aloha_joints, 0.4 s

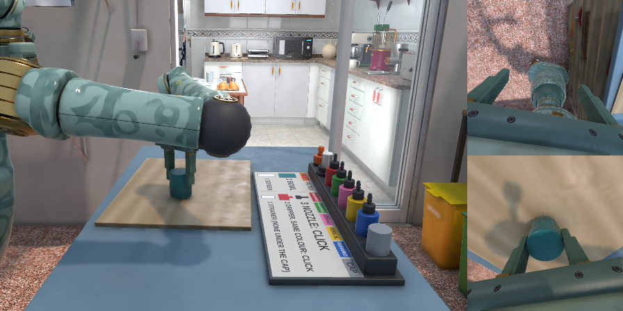R joints 71 74 -60 122 -135 116 23, 412 -351 59, 1 0 -100, -28 -96 -1, 50. L joints 128 35 -95 108 153 -115 111, 440 130 231, 0 0 -100, 0 -100 0, 110. Torso joints 267. Base. Camera -382 -745 384, 91 30 -30, 32 -95 1
[2.230, 0.608, -1.650, 1.879, 2.667, -2.009, 1.937, 1.00, 1.238, 1.298, -1.045, 2.131, -2.354, 2.031, 0.399, 0.45, 0.267, 0.000, 0.000, 0.000]

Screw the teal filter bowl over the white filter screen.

[2.230, 0.607, -1.650, 1.879, 2.667, -2.009, 1.937, 1.00, 1.342, 1.398, -1.006, 2.109, -2.299, 2.150, 0.232, 0.42, 0.267, 0.000, 0.000, 0.000]
